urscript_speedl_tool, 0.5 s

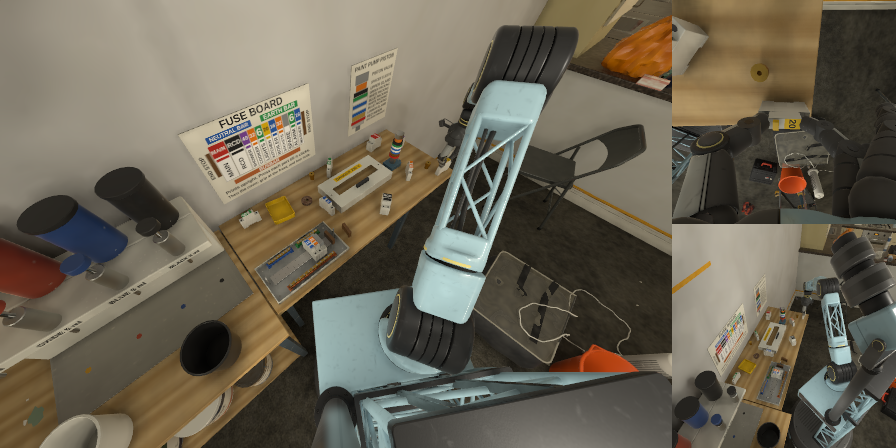R 503 685 800, 2 100 1, 80 -2 60, 38, tips 0 -31 175, 30 119 162, 0 30 177, -30 119 161. Camera 757, 0 83 55, 100 0 0

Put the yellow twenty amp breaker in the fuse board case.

speedl(in_tool([0.000, 0.003, -0.117, 0.00, 0.00, 0.00]), a=5)
rq_move(217)
set_thumb([0.000, 0.003, 0.000])
set_index([0.000, -0.024, 0.016])
set_middle([0.000, -0.003, -0.001])
set_ring([0.000, -0.024, 0.016])
